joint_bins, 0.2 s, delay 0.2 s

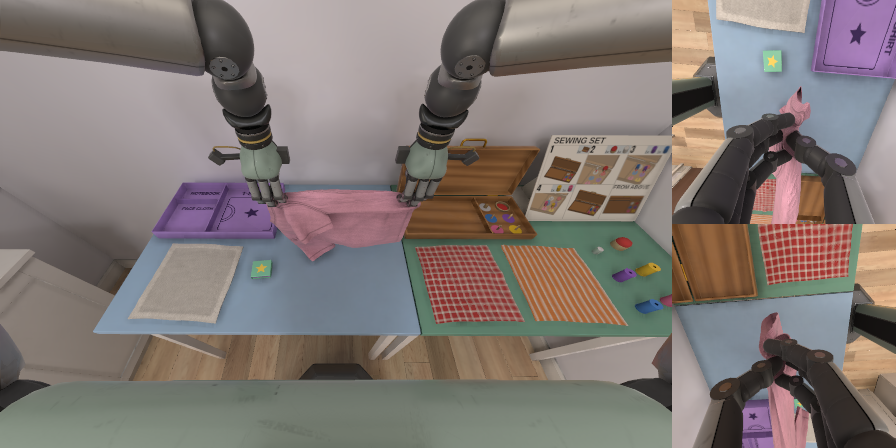R joints 134 31 -125 109 -68 31 -17, 505 -176 1068, 0 1 -100, -100 0 0, 0, tips 0 -10 143, 23 -12 141, 0 7 149, -23 -6 143. L joints 134 26 -124 109 -66 32 -13, 503 144 1070, 0 0 -100, 100 0 0, 1, tips 0 11 145, 23 2 144, 0 -8 148, -23 5 144. Torso joints 724. Base. Head 0 52. Camera 131 0 1444, 62 0 -79, 0 -100 0

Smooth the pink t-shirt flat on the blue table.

124 123 123 119 133 127 124 0 128 128 128 128 128 128 128 128 128 128 128 128 123 124 125 119 130 127 123 0 128 128 128 128 128 128 128 128 128 128 128 128 128 128 128 128 128 128
